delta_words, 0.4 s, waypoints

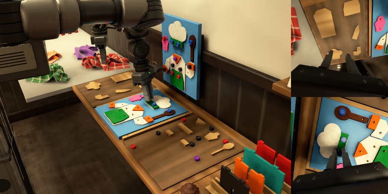R -19 561 1026, 14 99 -9, -52 0 -85, 16. L -220 459 1225, 0 100 0, 6 0 -100, 41. Base. Camera 607, -3 48 88, 100 6 0

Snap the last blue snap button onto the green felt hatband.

R right 1 down 6 tipaway 0 close 16 L right 0 B500500500
